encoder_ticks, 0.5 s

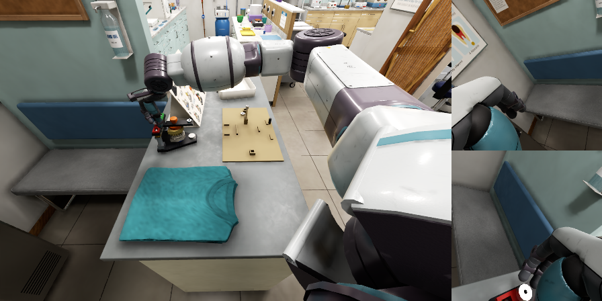R joints 115 58 -98 104 58 -62 58, 786 -292 145, -1 -2 -100, 100 -4 -1, 34, tips 21 31 153, 34 85 155, 9 85 155. L joints 106 39 -45 106 61 -110 49, 720 174 466, 1 0 -100, -100 0 -1, 119, tips 22 14 152, 30 -130 154, 6 -130 154. Torso joints 486. Base. Head -47 45. Camera 167 -60 572, 48 -51 -71, -73 -68 0
3351,2705,928,3234,2711,1344,2706,34,21,31,153,34,85,155,9,85,155,3253,2487,1537,3253,2738,792,2600,119,22,14,152,30,-130,154,6,-130,154,486,0,0,2048,1515,2565

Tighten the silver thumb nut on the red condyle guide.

3333,2726,958,3132,3087,1501,2013,34,22,31,153,34,85,155,9,85,154,3256,2486,1538,3252,2738,790,2600,119,22,14,152,30,-130,154,6,-130,154,485,0,0,2048,1515,2565
